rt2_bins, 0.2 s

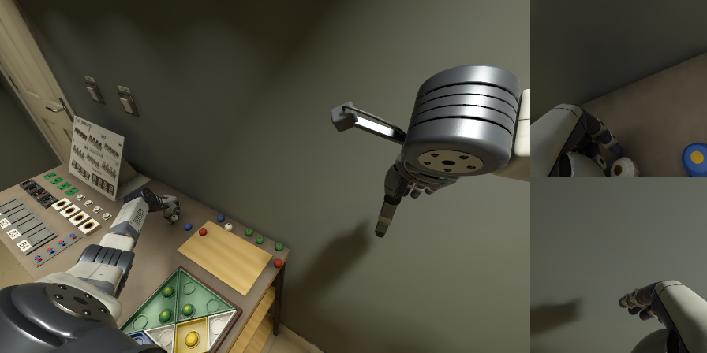R 469 5 467, 0 0 -100, 100 -9 0, 96, tips 15 -12 123, 21 106 124, 4 106 125, -13 107 122, -28 104 102. L 489 701 19, 0 0 -100, -94 -34 0, 21, tips 15 -22 125, 15 -72 125, 7 -44 74, -10 -40 66, -22 -40 59. Base. Camera 124 44 751, 67 40 -62, 51 -86 0

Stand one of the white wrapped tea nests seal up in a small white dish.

0 128 128 128 128 128 128 0 128 128 128 128 128 128 128 128 128 128 128 128 128 128 128 128 128 127 128 128 128 217 128 127 128 128 130 128 128 128 128 128 128 128 128 128 128 128 128 128
